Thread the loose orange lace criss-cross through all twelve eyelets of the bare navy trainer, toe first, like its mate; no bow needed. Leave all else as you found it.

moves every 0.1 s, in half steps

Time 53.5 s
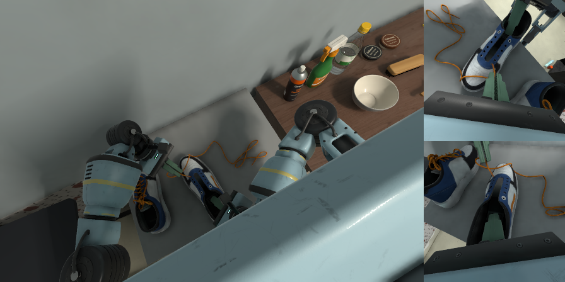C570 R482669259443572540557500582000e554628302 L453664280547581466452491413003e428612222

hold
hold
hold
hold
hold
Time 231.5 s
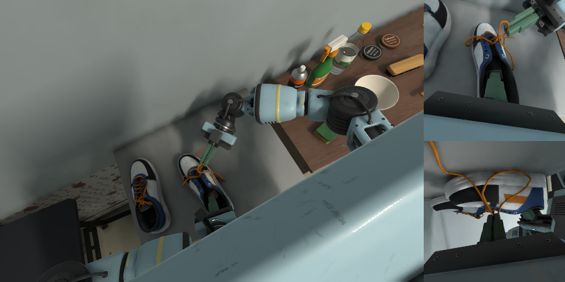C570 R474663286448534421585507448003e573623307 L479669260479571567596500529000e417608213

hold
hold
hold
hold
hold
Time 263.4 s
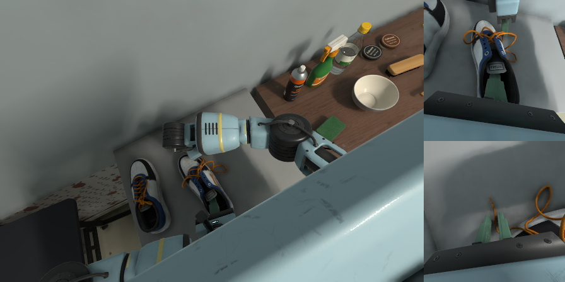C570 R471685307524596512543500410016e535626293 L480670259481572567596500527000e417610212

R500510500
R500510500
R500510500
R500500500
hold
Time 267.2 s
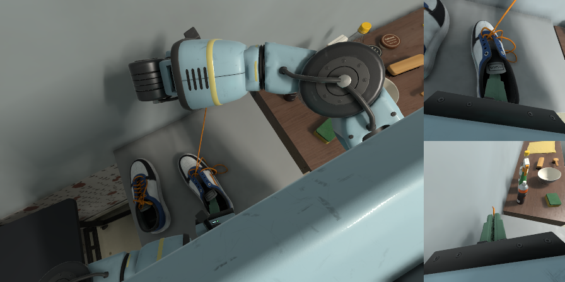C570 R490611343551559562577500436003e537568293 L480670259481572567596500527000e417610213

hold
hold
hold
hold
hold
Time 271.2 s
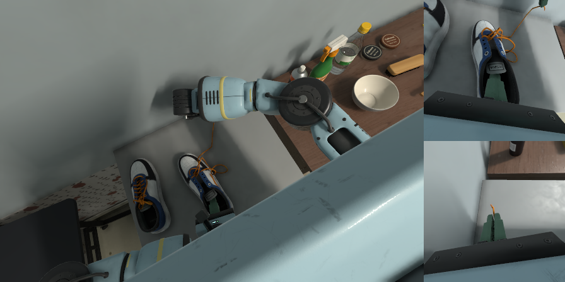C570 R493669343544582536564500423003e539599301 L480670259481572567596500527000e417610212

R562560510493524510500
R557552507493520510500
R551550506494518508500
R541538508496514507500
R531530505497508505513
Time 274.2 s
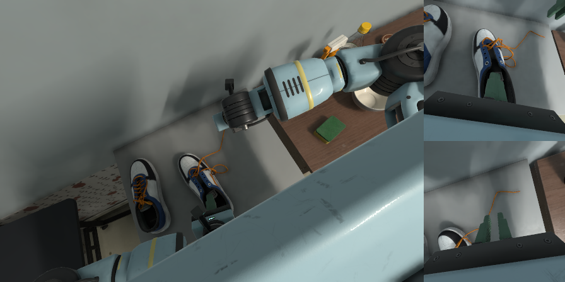C570 R496656320486594531590499543016e578584310 L478666261481572567596500527000e415607211

R468488450498422499500 L506526492e506514505
R468492448500422500500 L504518493
R467494447499422502500
R466496444499422502500e497504501
R467500442500422504500e491502500
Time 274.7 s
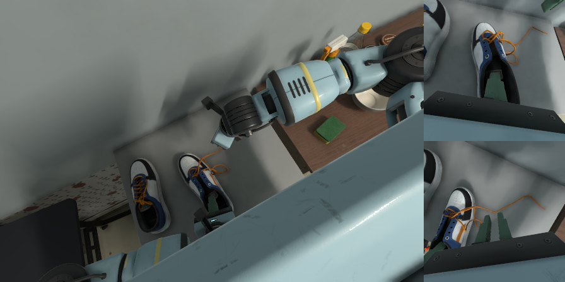C570 R488654305469594514539500592016e579585310 L479670260481571567596500527000e416609212

R468502436501422507500
R469504434500422509500
R469506439499422511500
R468510450496424512500
R466516465481432506500e465562502
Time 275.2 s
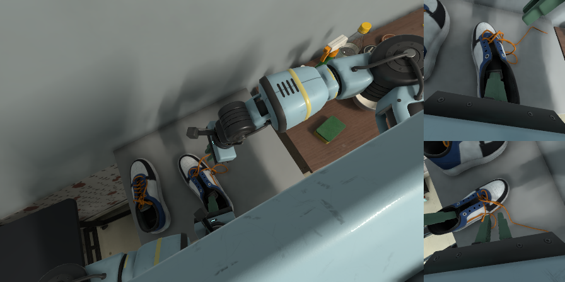C570 R479655289460591486469501595016e576590311 L479670260481572567596500527000e416609212

R467522476466442496500e451576499
R475522487461456493500e445566494
R480518494467466494500
R489510499481482497500
R498506499494494499500
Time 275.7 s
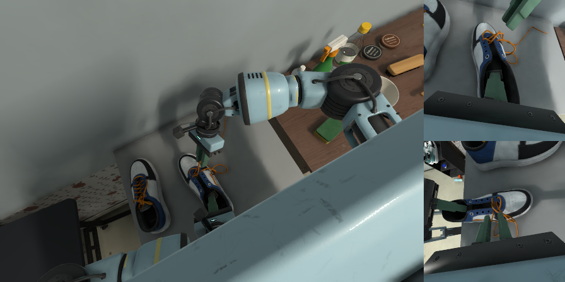C570 R473660286476583449438527573016e563605310 L479670260481572567596500527000e416609212

hold
R500500500
R498502499500502500497
R498504495502512496500
R501506489503526495500
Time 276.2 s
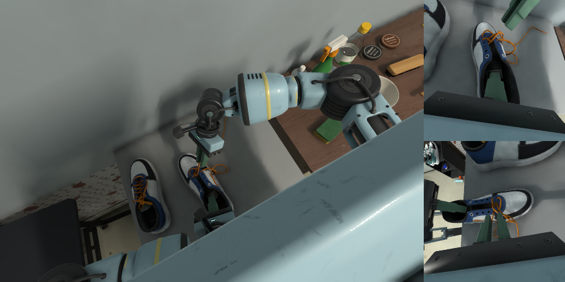C570 R473660285475583450440527575013e564605310 L479670260481572567596500527000e416609212

R502508488501534494500
R502512488501534494500
R500514491501528494500
R503514495500522496500
R505518496
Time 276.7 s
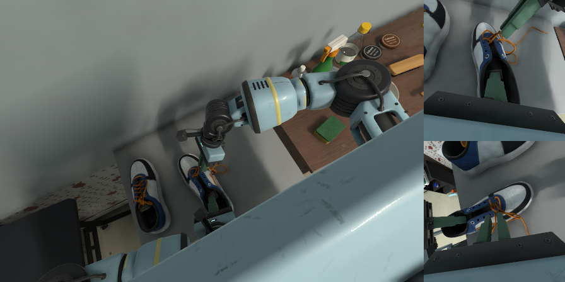C570 R473663283468585459463529588013e567603311 L479670260481572567596500527000e416609212

R505518496500504500500
R503514495
hold
hold
hold
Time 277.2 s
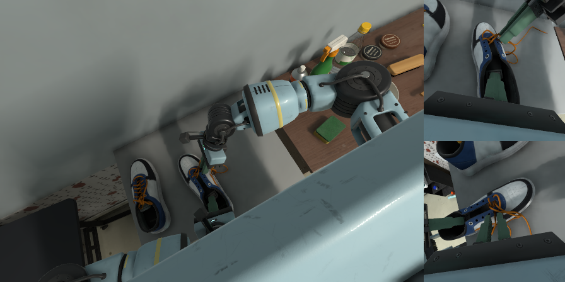C570 R474666282466585460466529589013e568604311 L479670260481572567596500527000e416609212

R500504500
R500510500500500500493
hold
hold
hold
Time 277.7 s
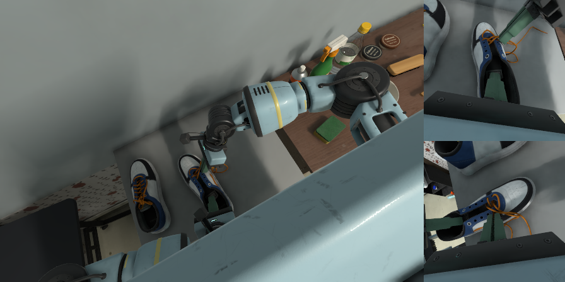C570 R474667282466585460466529589003e568605310 L479670260481572567596500527000e416609212

hold
hold
hold
hold
hold
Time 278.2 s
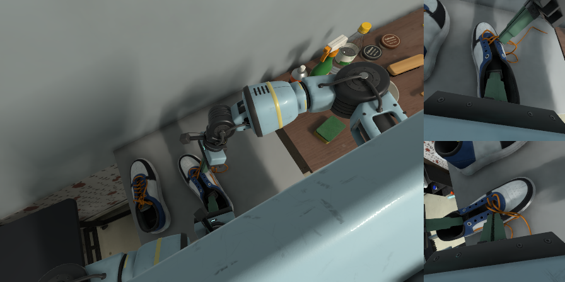C570 R474667282466585460466529589003e568605310 L479670260481572567596500527000e416609212

hold
R504496505502492501500
R507494508501484503500
R509492509501478503500
R510492512504472502500
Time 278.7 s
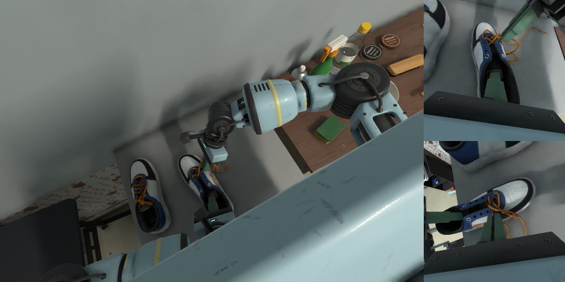C570 R475666283469585457457528586003e568605310 L479670260481572567596500527000e416609212

R508490515506468501500
R506492514504468500500
R503494508502480501500
R501498503500492500500
hold
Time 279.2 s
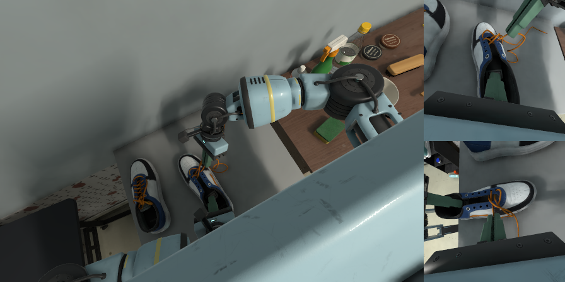C570 R476664286478586454439525576003e565605310 L479670260481572567596500527000e416609212

hold
R498502504498486504500
R497504510499472506500e479506496
R496504512498466508500e476508494
R495502511496466507500e472510493
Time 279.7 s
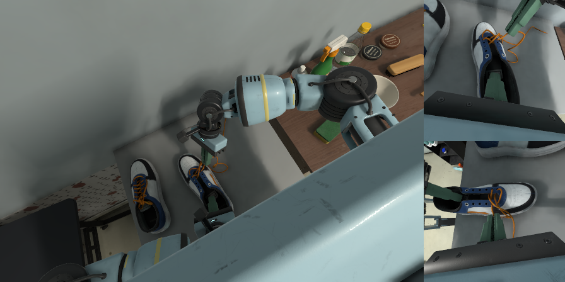C570 R476665288483585450427523564003e562607309 L479670260481572567596500527000e416609212

R494504508496466507500e469512491
R492506507498466508500e465510489
R490506506498466508500
R490506506498466508500
R488506505498466508500
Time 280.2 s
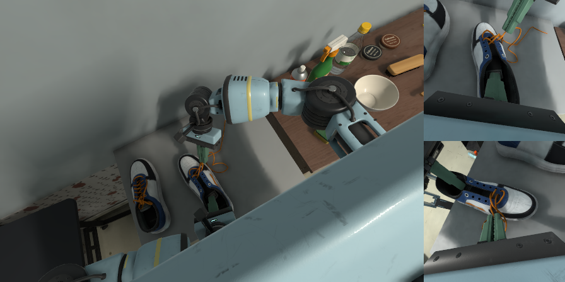C570 R474666289494582443409518537003e552610306 L479670260481572567596500527000e417609212

R487504503499464506500
R487506500499464506500
R485504499499466506500
R485504499499466506500
R483502498499468506500
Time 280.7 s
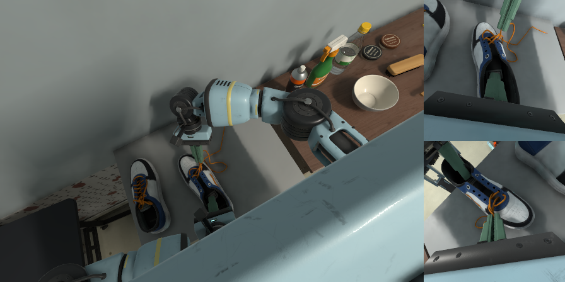C570 R470667290507581442401512505003e539611300 L479670260481572567596500527000e417609212

R489502499500480504500
hold
R502500501500500500500
hold
hold
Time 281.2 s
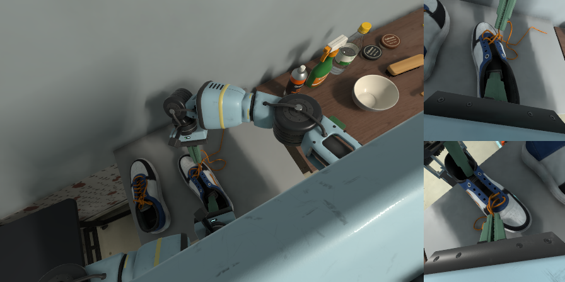C570 R469667289511581442401510496003e536611298 L479670260481572567596500527000e416609212

R501496503500502500500
R504494506500506500500
R505492507501508498500
R505492507501506498500
R503494504
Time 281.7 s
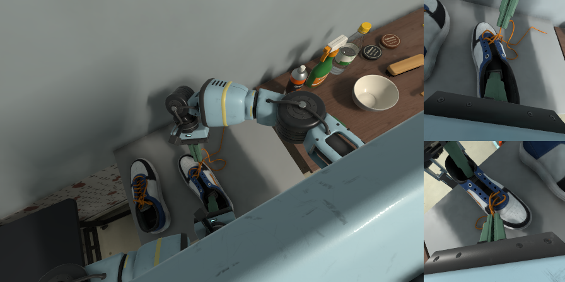C570 R470666291509581442401511501003e538610299 L479670260481572567596500527000e416609212

hold
hold
hold
hold
hold
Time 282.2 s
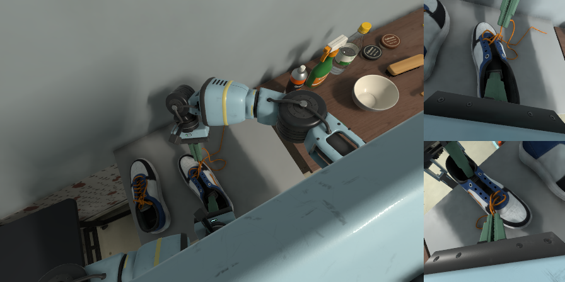C570 R470665291509581442401511501003e538610299 L479670260481572567596500527000e416609212

hold
hold
hold
hold
hold
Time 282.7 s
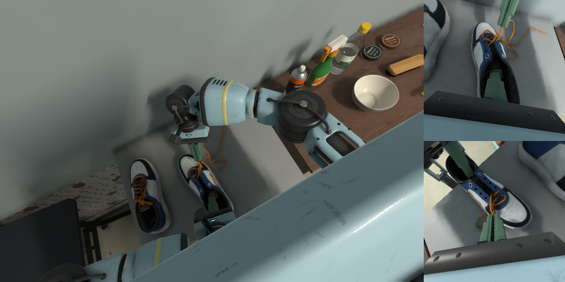C570 R470665291509581442401511501003e538610299 L479670260481572567596500527000e416609212

hold
R492502498501500516500
R486504497499498533500
R487506495499498538500
R489506495500498536500
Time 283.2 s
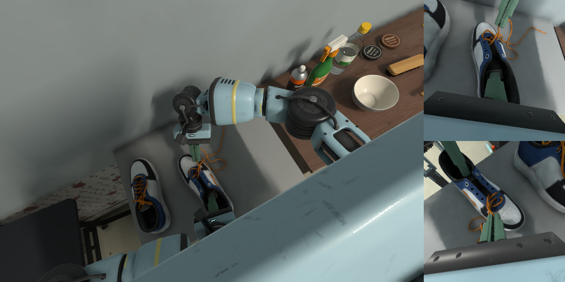C570 R468666290494581442400493500003e545612303 L479670260481572567596500527000e416609212

R496504491499500529500
R501502489498504521500
R502502492498504512500
hold
R498500499
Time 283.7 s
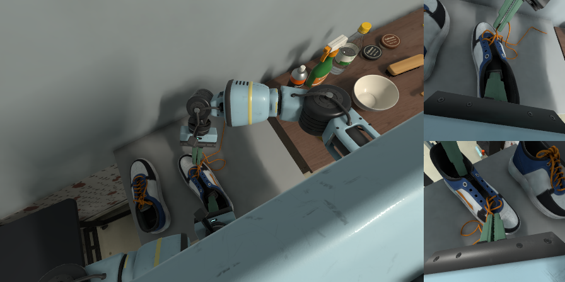C570 R467667288480579441403476502003e554616305 L479670260481572567596500527000e416609212

hold
hold
hold
R503500495
R506500492
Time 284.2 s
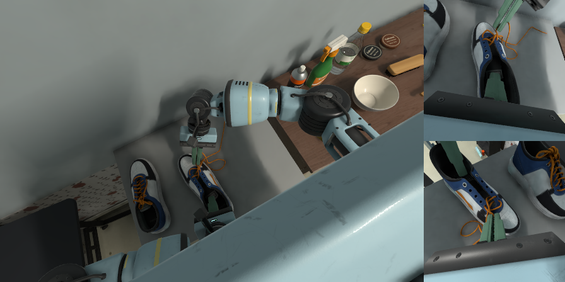C570 R467667288480578441403476502003e554616305 L479670260481572567596500527000e416609212

R507500490
R505500489502500501500
R505500489
R505498491504500500500
R503498490
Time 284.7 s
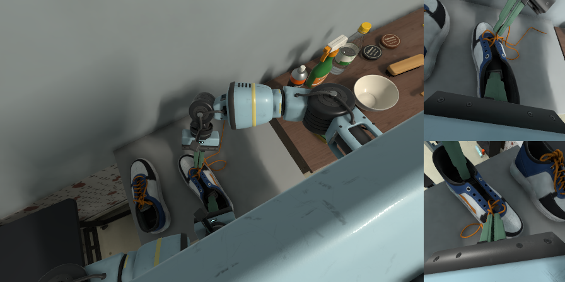C570 R469667285480579443403476501003e556616306 L479670260481572567596500527000e416609212

R503496490503500499500
R504498493
R501498498502500501500
hold
hold
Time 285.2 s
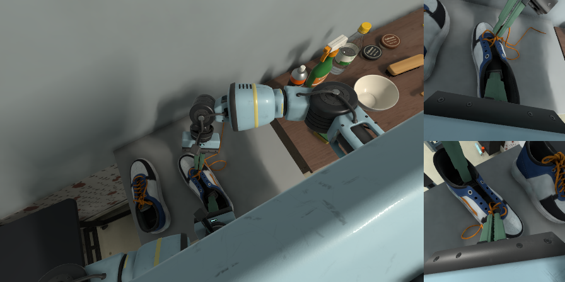C570 R469666284479580444403476501003e557615307 L479670260481572567596500527000e416609212

hold
R500500509500502491500
R501498516501504480500
R501496516501506476500e467476494
R502498514501508476500
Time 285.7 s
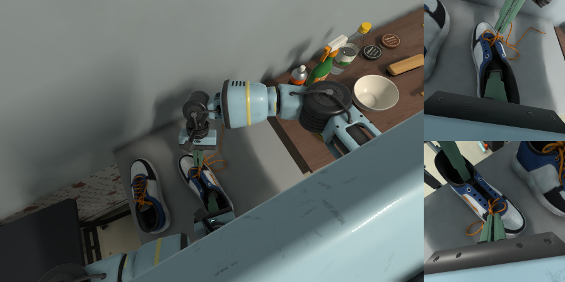C570 R469666287489583445401489504003e553612306 L479670260481572567596500527000e417609212

R504498513502512474500
R507498513500516473500
R509498509500518473500
R510500507503520472500
R508500506507520474500
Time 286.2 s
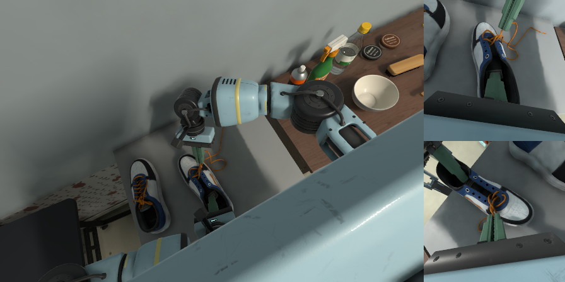C570 R471666289501585448403514520003e546609304 L479670260481572567596500527000e416609212

R508500506509520478500
R508504502512522481500
R508506497513522484500
R505502498510514489500
R502500501
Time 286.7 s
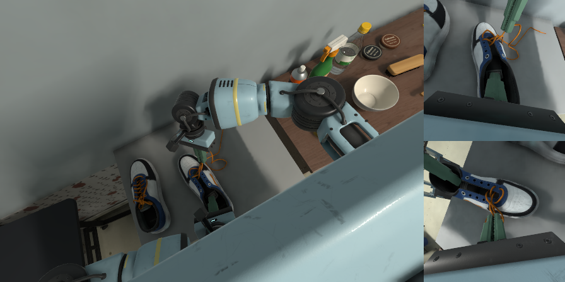C570 R473666290506589455410524537003e546605304 L479670260481572567596500527000e416609212

hold
hold
hold
R500498491504528493500
R504494484510558485500
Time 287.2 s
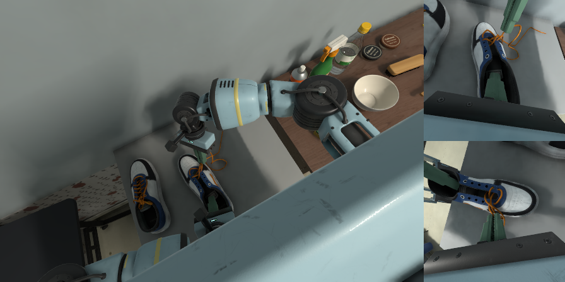C570 R473666289503590457417527550003e547605304 L479670260481572567596500527000e416609212

R512492486512570481500e536468517
R518492487512570481500
R514494485511572479500
R511494483512572477500
R507492481512572477500
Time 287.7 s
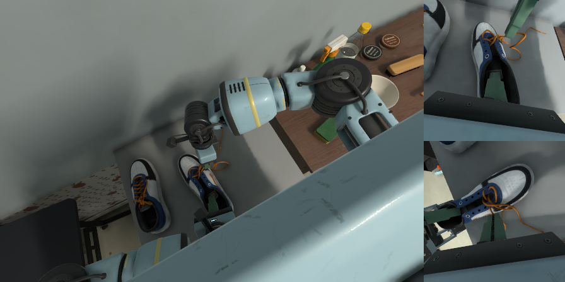C570 R477664285497594467465530589003e554597308 L479670260481572567596500527000e416609212

R505492482510572476500
R503494481510572476500e486462493
R500496482512570477500e479460489
R498496486510558480500
R497496489507544486500
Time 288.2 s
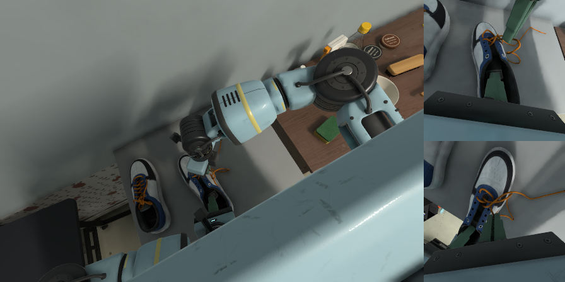C570 R477663280500598479533519592003e550588306 L479670259481572567596500527000e416609212

R496498491508536488500
R494498490507532490500
R496498494504520493500
R498500499
hold
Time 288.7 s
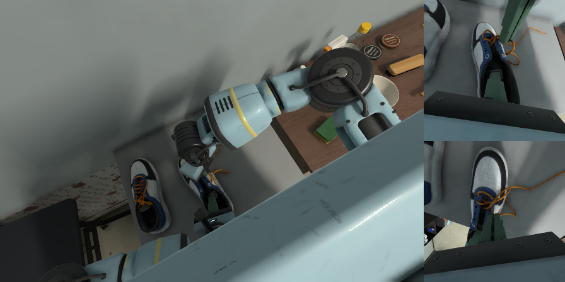C570 R476663279503599483551513585003e547585304 L479670259481572567596500527000e416609212

hold
hold
R497492510504488500500
R494484517509476500500
R494486517506468501500
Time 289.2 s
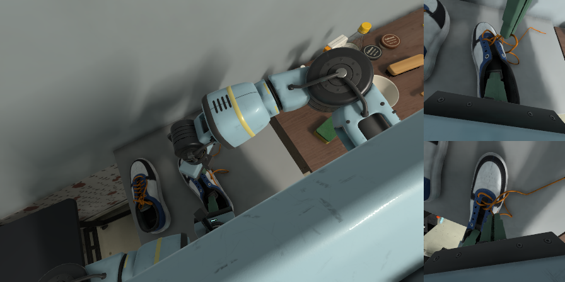C570 R475661281504599487541510591003e546584303 L479670260481572567596500527000e416609212

R498496512499466502500
R501502512496464503500
R502502510496464503500
R500502509496464503500
R500502509496464503500
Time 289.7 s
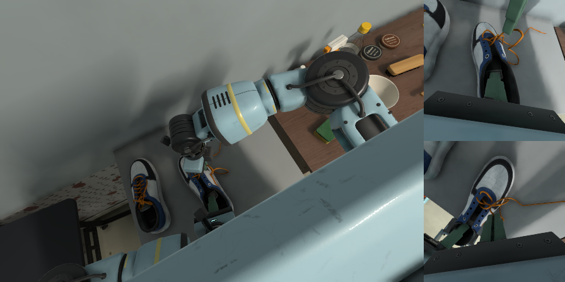C570 R475661284506599486508514599003e546586303 L479670260481572567596500527000e416609212

R501502507496464503500
R500502509496464503500
R497502510495464504500e498504499
R496504507497464505500
R496504507497464505500
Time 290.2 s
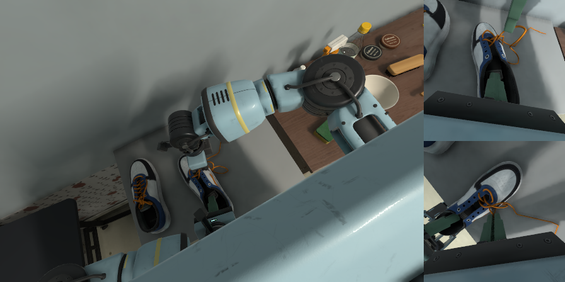C570 R475661286507599485474517595003e545588303 L479669260481572567596500527000e416609212

R495506509495464504500
R495504511495464504500
R494504508496464507500
R495504506495466511500
R496508507491468513500
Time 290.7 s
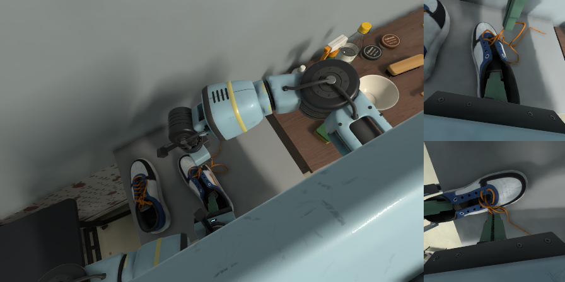C570 R474662288507598483446518583003e545592304 L479670260481572567596500527000e416609212

R495510506488470514500
R495510506487472516500
R496512503484478519500
R500512500481484519500
R500510500486492513500
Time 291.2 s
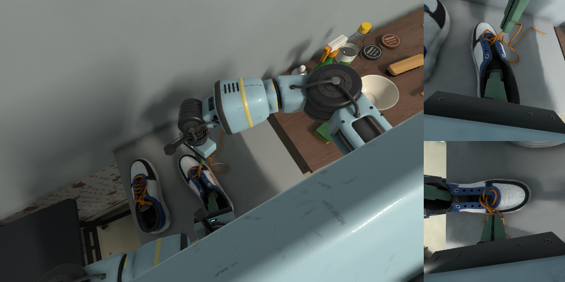C570 R473666289495595469426518565003e551599306 L479670260481572567596500527000e416609212

hold
R500500500499500502500
R500500500 L500500500
hold
hold
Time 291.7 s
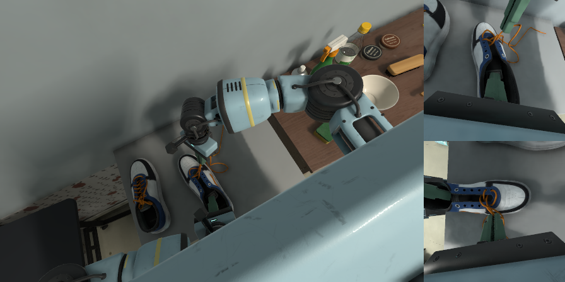C570 R473666289494594468425517564003e552600307 L479670260481572567596500527000e417609212

R501504498490504502500
R503508499479510505500
R504510500476512508500
R504508500476512508500
R504508497476510508500
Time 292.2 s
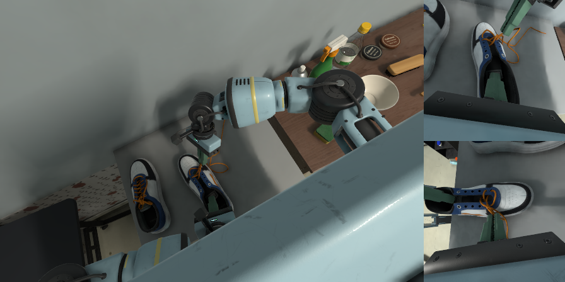C570 R473668288486586452430526566003e556606308 L479670260481572567596500527000e417609212

R502510496476510508500
R502510496476510508500
R501508494478510509500
R500508491481508506500
R500506491487506504500
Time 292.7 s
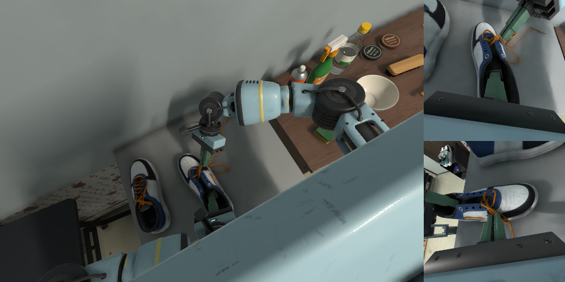C570 R473670287476574437433535566003e561614308 L479670260481572567596500527000e417609212

R499504493
hold
hold
hold
hold
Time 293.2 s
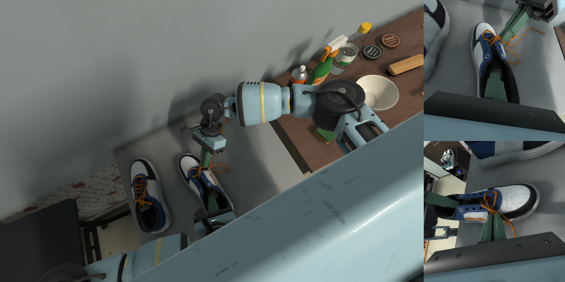C570 R473670286475573436434535566003e562615308 L479670260481572567596500527000e417609212

hold
hold
R499500502499498502500
R497500501495490504500
R496502500493480505500
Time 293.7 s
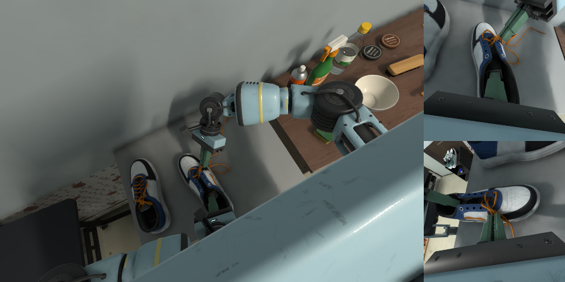C570 R473670286477571434430535562003e561616307 L479669260481572567596500527000e417609212

R493504501492474507500
R493502501494474508500
R495502502494474508500
R493502501495476506500 L500498500
R494502499495484504500 L504486493
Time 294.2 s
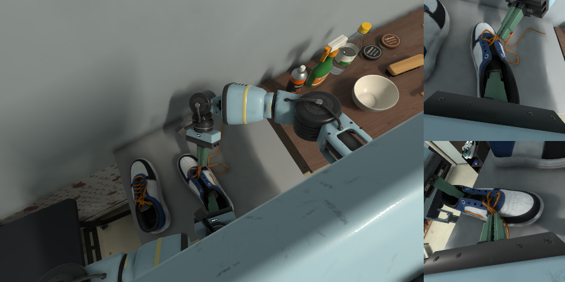C570 R472670287488566426416533543003e550619303 L479669260481572567596500527000e417609212

R496502498499494502500 L509474487
L514476482
L512490481
L510510485
L506524492
